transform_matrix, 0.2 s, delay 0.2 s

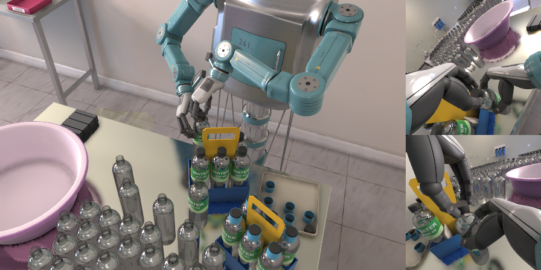R 365 -66 151, 11 81 -57, 99 -14 -1, 51, tips 15 14 124, 21 79 125, 4 80 125. L 364 -65 221, 0 0 -100, -98 20 0, 25, tips 15 -27 124, 21 -66 125, 4 -66 125. Base. Camera 1123 385 1003, -61 -36 -71, -52 85 2
right matrix: 0.087 0.990 0.109 0.365 0.568 -0.140 0.811 -0.066 0.819 -0.009 -0.574 0.151; gripper: 0.051; thumb: 0.015 0.014 0.124; index: 0.021 0.079 0.125; middle: 0.004 0.080 0.125
left matrix: -0.200 -0.980 0.000 0.364 -0.980 0.200 -0.004 -0.065 0.004 -0.001 -1.000 0.221; gripper: 0.025; thumb: 0.015 -0.027 0.124; index: 0.021 -0.066 0.125; middle: 0.004 -0.066 0.125
base: 0.000 0.000 0.000

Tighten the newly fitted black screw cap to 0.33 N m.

right matrix: 0.089 0.990 0.108 0.364 0.568 -0.140 0.811 -0.067 0.818 -0.011 -0.575 0.151; gripper: 0.036; thumb: 0.017 0.044 0.117; index: 0.020 0.061 0.122; middle: 0.004 0.069 0.123
left matrix: -0.212 -0.977 0.000 0.364 -0.977 0.212 -0.004 -0.065 0.004 -0.001 -1.000 0.221; gripper: 0.006; thumb: 0.017 -0.042 0.119; index: 0.021 -0.057 0.122; middle: 0.004 -0.060 0.123
